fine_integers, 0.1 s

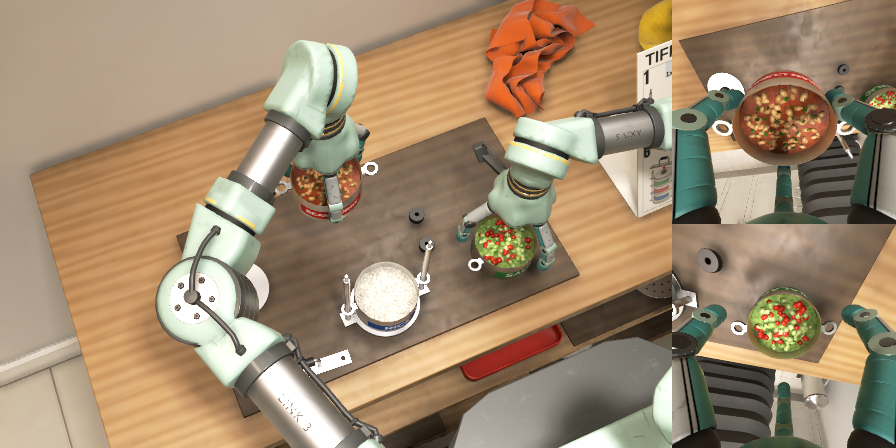R 447 -110 96, -1 0 -100, -26 -96 0, 129, tips 0 -73 147, 63 36 147, -63 36 146. L 569 141 234, 0 0 -100, 34 -94 0, 94, tips 0 56 147, 47 -27 147, -48 -28 147. Base. Camera 61 313 1205, 41 -15 -90, -39 -92 -3
44685,-10970,9615,31134,-4157,-112,12941,0,-7258,14662,6281,3638,14661,-6323,3639,14647,56908,14065,23354,30949,5351,48,9438,0,5552,14706,4715,-2692,14696,-4827,-2792,14688,0,0,0

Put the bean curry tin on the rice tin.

44647,-10959,9621,31139,-4154,-106,12990,0,-7309,14663,6314,3629,14658,-6349,3662,14639,51219,12394,24929,30773,6715,2,7939,0,4652,14684,3423,-2008,14587,-3571,-2106,14595,-5,-7,-1
